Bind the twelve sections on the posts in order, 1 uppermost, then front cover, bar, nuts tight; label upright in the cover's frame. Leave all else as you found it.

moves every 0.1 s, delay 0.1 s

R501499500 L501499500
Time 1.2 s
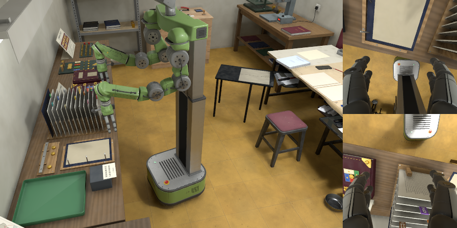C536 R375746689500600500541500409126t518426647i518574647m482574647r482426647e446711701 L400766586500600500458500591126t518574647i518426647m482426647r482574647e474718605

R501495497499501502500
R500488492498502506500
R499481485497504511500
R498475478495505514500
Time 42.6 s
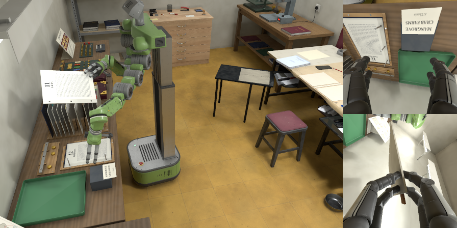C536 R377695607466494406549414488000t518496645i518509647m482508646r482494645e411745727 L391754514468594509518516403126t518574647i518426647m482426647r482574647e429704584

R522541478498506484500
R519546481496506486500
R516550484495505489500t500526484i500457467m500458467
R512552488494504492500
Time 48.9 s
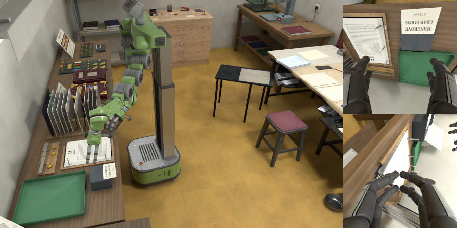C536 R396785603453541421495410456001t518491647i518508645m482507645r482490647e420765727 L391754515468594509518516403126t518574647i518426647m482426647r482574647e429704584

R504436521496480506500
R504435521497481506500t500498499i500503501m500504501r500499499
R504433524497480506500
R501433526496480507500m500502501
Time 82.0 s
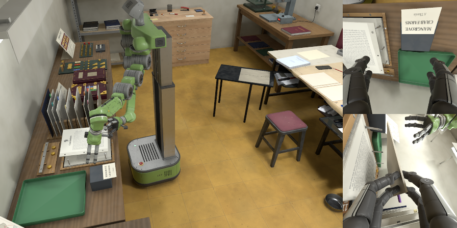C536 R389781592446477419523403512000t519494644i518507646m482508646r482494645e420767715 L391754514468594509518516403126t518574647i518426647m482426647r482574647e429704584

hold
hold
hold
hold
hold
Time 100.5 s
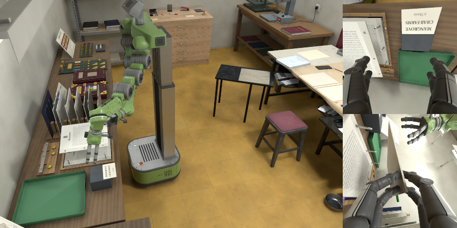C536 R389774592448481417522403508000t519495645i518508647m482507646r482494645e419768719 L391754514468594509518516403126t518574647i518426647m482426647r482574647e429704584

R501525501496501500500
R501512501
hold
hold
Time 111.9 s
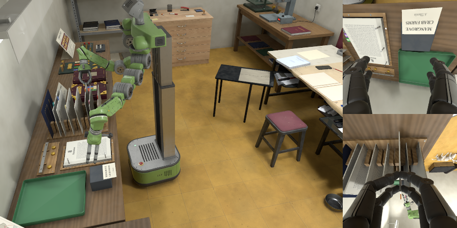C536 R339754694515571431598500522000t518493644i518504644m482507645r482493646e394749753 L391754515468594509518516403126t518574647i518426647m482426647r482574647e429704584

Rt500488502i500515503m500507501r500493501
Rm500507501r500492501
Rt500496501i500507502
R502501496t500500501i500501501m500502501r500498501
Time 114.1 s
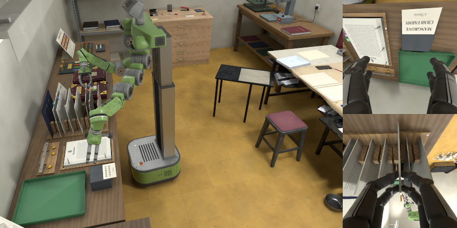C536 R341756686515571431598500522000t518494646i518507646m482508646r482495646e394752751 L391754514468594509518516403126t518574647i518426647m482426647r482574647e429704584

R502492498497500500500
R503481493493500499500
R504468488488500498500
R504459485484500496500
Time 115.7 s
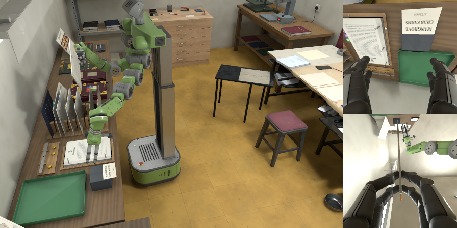C536 R348689656521490403598500522000t518494645i518507646m482508646r482495646e384748743 L391754514468594509518516403126t518574647i518426647m482426647r482574647e429704584

R514467472485504488500
R518479471490506484500
R520493472495506482500
R521503474499506482500
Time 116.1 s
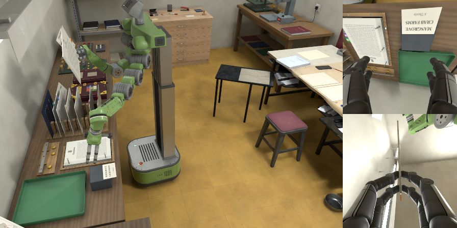C536 R354676642510470405597482516000t518494645i518507646m482508646r482495646e390749737 L391754514468594509518516403126t518574647i518426647m482426647r482574647e429704584

R521509476502506481500
R521511477503506481500
R520511477503506481500
R520511476503506482500
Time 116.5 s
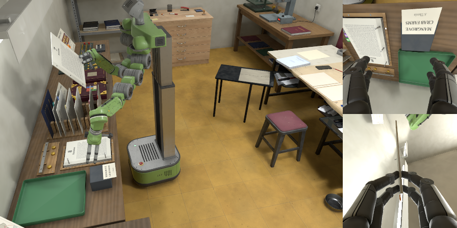C536 R361681631494473404590456507000t518495645i518507646m482508646r482495646e400750736 L391754514468594509518516403126t518574647i518426647m482426647r482574647e429704584

R521510476503506482500t500526483m500459468
R521510476503505482500
R521510477502505481500
R520510477502506482500
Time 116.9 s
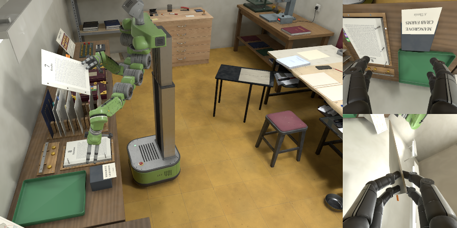C536 R368685622482480404577436499000t519495645i518508646m482508646r482495645e406747736 L391754514468594509518516403126t518574647i518426647m482426647r482574647e429704584

R520513476502506482500
R520515476502506482500
R520521476502506482500t500525484i500458468m500458467r500538471
R520526476500506482500
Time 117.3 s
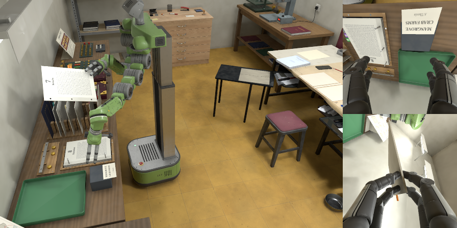C536 R376691611470490405557418490000t519495645i518508646m482508646r482495645e410743732 L391754514468594509518516403126t518574647i518426647m482426647r482574647e429704584

R519535477499506482500
R518542478498505484500
R516548481497505486500
R513551484495505489500
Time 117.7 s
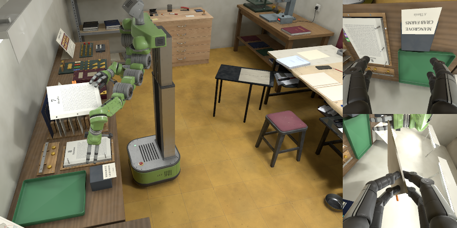C536 R384710599460499408532406487000t519495645i518508646m482508646r482495645e415746726 L391754514468594509518516403126t518574647i518426647m482426647r482574647e429704584

R510554488494504492500
R508554491493503494500
R506555494493503496500
R505555496493503498500t500524485i500458467
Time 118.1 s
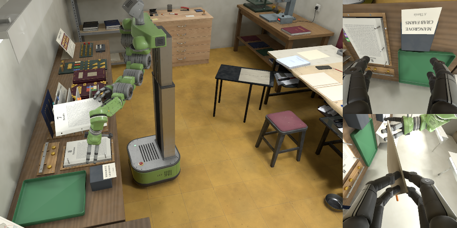C536 R387730595455497411522403492000t519495645i518508646m482508646r482495645e417754725 L391754514468594509518516403126t518574647i518426647m482426647r482574647e429704584

R504556497493503500500
R503556498492503501500
R502556499492503501500m500457466
R502556499492503501500
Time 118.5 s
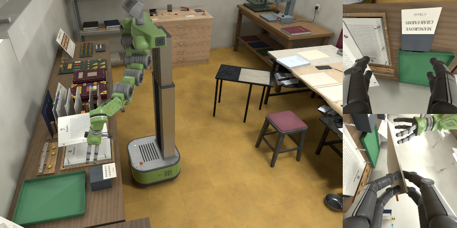C536 R388757593451488414521402502000t519495645i518508646m482508646r482495645e418766724 L391754514468594509518516403126t518574647i518426647m482426647r482574647e429704584

R502553499492502501500
R502547500493502501500
R502537501494502501500
R502527501496501501500
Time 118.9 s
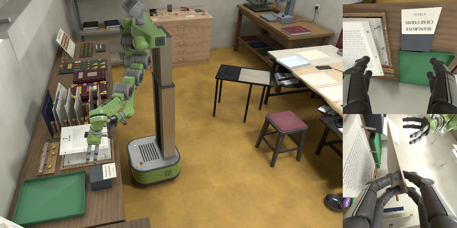C536 R388775592448480417522403509000t519495645i518508646m482508647r482495645e419768720 L391754514468594509518516403126t518574647i518426647m482426647r482574647e429704584

R502515501497500500500
R501505501
hold
Rt500523486i500457466m500457465r500538472
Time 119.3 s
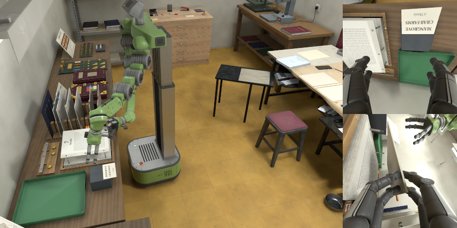C536 R389781592448478418522403512000t519495645i518508646m482508647r482495645e420766715 L391754514468594509518516403126t518574647i518426647m482426647r482574647e429704584

hold
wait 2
R501497502
hold
R501497502499500501500
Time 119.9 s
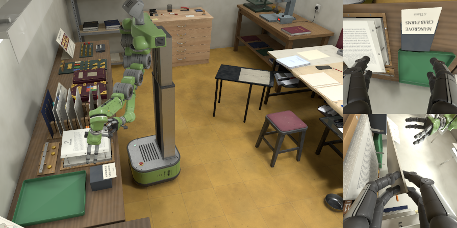C536 R389781592448478418522403512000t519495645i518508646m482508647r482495645e419766715 L391754514468594509518516403126t518574647i518426647m482426647r482574647e429704584

R500498502
hold
R501500502
R502504502500500500500
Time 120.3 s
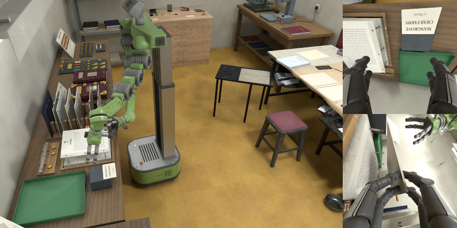C536 R388781592448478418522403512000t519495645i518508646m482508646r482495645e419766715 L391754514468594509518516403126t518574647i518426647m482426647r482574647e429704584

R502508502500500499500e501501496
R501509501e501500495
R501508501e500497493 Le500495500
R501507501500500500500e500495493
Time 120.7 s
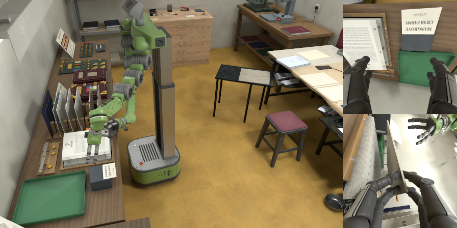C536 R389785592447479417520403511000t519495645i518508646m482508647r482495645e420767715 L391754514468594509518516403126t518574647i518426647m482426647r482574647e429705584

R500508502502500499500e501496496
R500504502504501498500t500522487i500457465m500456463r500537472
R500499502507502497500m500457464
R501497502510502496500
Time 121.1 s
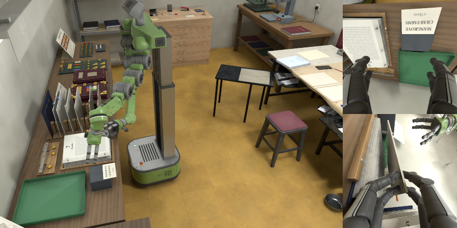C536 R389788592446487417517402505000t519495645i518508646m482508646r482495645e420767715 L391754514468594509518516403126t518574647i518426647m482426647r482574647e429703584

R501497501512502494500i500457464m500456463
R501498501514502493500
R501500501515502492500
R501503502515503491500
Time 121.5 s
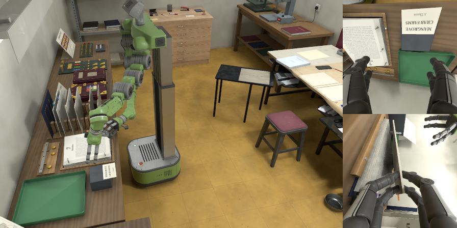C536 R389789591444508418507401485000t519494645i518507646m482507646r482494646e420767719 L391754514468594509518516403126t518574647i518426647m482426647r482574647e429703584

R501506502515503490500
R501509502513502490500t500524485i500459466m500458465r500539471
R501509502510502490500
R500509502507502492500t500526485i500461469m500460467
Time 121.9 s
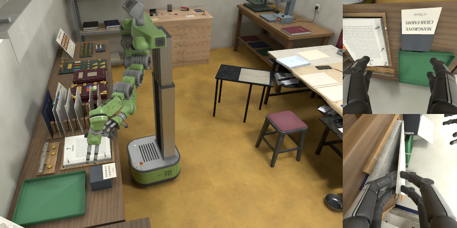C536 R389793592445531423492406468000t519493646i518506644m482506645r482493646e420764717 L391754514468594509518516403126t518574647i518426647m482426647r482574647e429703584

R500506501504502494500
R500503502502501497500
Rt500527484m500461469r500542469
R500500501501500499500
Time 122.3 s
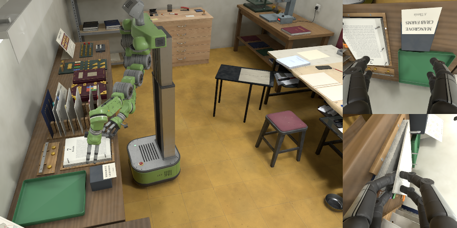C536 R389795592445536424487407465000t519492646i518505644m482505645r482492647e420763716 L391754514468594509518516403126t518574647i518426647m482426647r482574647e429703584

hold
hold
R505497507t500519490i500473483m500472482r500530482
R509494514t500505498i500493497m500493497r500508497
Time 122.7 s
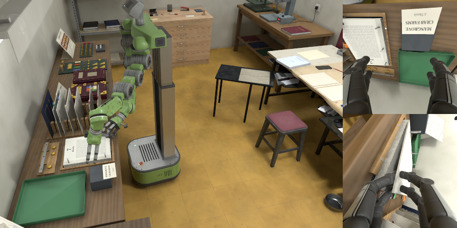C536 R389795592446537425486407465000t519492646i518505644m482505645r482492647e420763716 L391754514468594509518516403126t518574647i518426647m482426647r482574647e429703584

R514488522501498501500t500499500i500501500m500500499r500499500
R519478532500494502500t500499500m500501500
R517458534498488504500t500499499i500502499m500501499r500499499
R510444529497483506500t500497499i500503500m500503500r500496499
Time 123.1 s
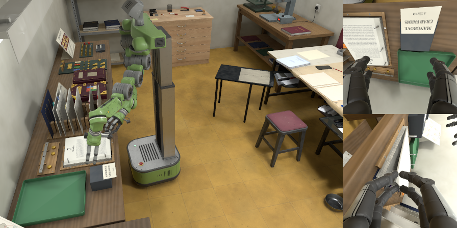C536 R395785602452535420492407464001t519490647i518507644m482507645r482491647e420767730 L391754514468594509518516403126t518574647i518426647m482426647r482574647e429703584

R506437524497481506500t500497500i500504501m500504501
R505436522497480507500i500504502m500504502
R504435523496480507500m500504502
R504434525496480507500i500503501
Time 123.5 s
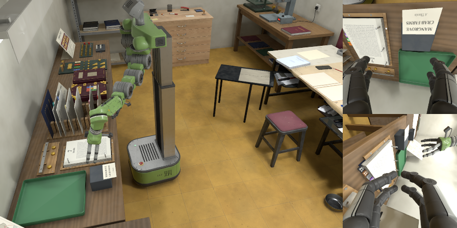C536 R398759611473529408510406468008t519487647i518511646m482511646r482487647e418766743 L391755514468594509518516403126t518574647i518426647m482426647r482574647e429703584

R500433527497480509500
R495433528498480511500
R485436529498482513500
R476440529499484514500
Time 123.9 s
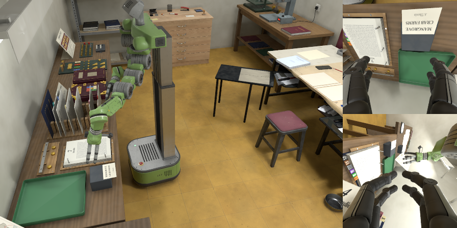C536 R396733622495524403531408476010t519487647i518513646m482513647r482487647e415761745 L391754515468594509518516403126t518574647i518426647m482426647r482574647e429703584

R466447529500486516500
R457451529500489519500
R450459528501492520500
R445466528501495521500
